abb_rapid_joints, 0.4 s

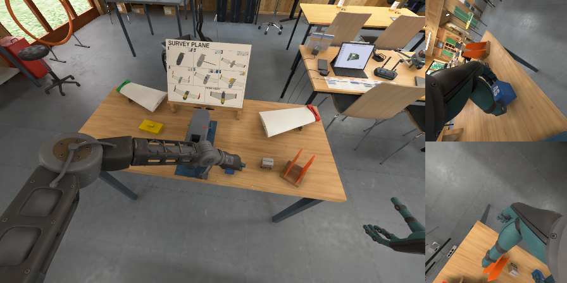R joints 36 117 -60 130 84 -39 -155, 397 -499 190, 86 0 -50, -50 0 -86, 96, tips 15 -12 123, 21 106 124, 4 106 125, -13 107 122. L joints 87 20 -120 82 95 -17 -38, 575 -26 39, 37 0 -93, 1 100 0, 60, tips 15 -9 125, 24 -84 126, 7 -84 125, -10 -40 65. Torso joints 426. Base. Head 8 55. Camera 231 10 720, 57 8 -82, 14 -99 0
T_ROB_R: MoveAbsJ [35.5,117.3,-59.9,129.9,84.1,-39.0,-155.5], vmax, fine, tool0;
T_ROB_R: g_MoveTo 96.0;
T_ROB_R: Set_thumb [15.0,-12.1,123.1];
T_ROB_R: Set_index [21.1,105.7,124.2];
T_ROB_R: Set_middle [4.0,106.4,125.3];
T_ROB_R: Set_ring [-12.5,106.7,121.6];
T_ROB_L: MoveAbsJ [87.1,19.7,-120.1,82.3,94.5,-17.0,-37.6], vmax, fine, tool0;
T_ROB_L: g_MoveTo 60.2;
T_ROB_L: Set_thumb [15.4,-9.1,124.7];
T_ROB_L: Set_index [23.9,-84.3,125.7];
T_ROB_L: Set_middle [6.5,-84.3,125.2];
T_ROB_L: Set_ring [-10.3,-40.4,65.4];
Set_torso [425.9];
Set_base [0.0,0.0,0.0];
Set_head [7.9,55.0];

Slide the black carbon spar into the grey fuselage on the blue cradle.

T_ROB_R: MoveAbsJ [35.5,117.3,-59.9,129.9,84.0,-39.0,-155.4], vmax, fine, tool0;
T_ROB_R: Set_thumb [14.9,-12.0,123.1];
T_ROB_R: Set_index [21.1,105.6,124.3];
T_ROB_R: Set_ring [-12.6,106.7,121.6];
T_ROB_L: MoveAbsJ [93.7,22.2,-120.9,90.2,90.3,-18.7,-28.9], vmax, fine, tool0;
T_ROB_L: g_MoveTo 60.1;
T_ROB_L: Set_thumb [15.4,-9.5,124.7];
T_ROB_L: Set_index [23.8,-84.6,125.7];
T_ROB_L: Set_middle [6.5,-84.5,125.3];
T_ROB_L: Set_ring [-10.3,-40.6,64.9];
Set_base [-0.1,0.0,0.0];
